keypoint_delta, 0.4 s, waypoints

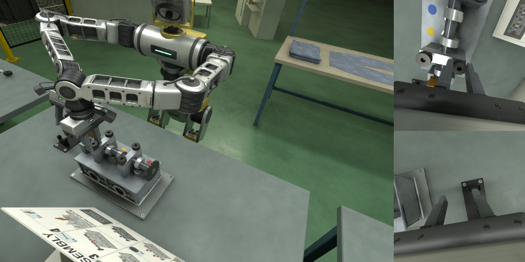R -452 558 592, -18 91 -38, -90 0 44, 49. L -280 497 449, 0 100 0, -43 0 -90, 25. Base. Camera 681, 6 68 73, 100 -9 0

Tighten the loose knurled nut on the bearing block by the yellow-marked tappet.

R500500500 L499500500501500534502500465 B500500500
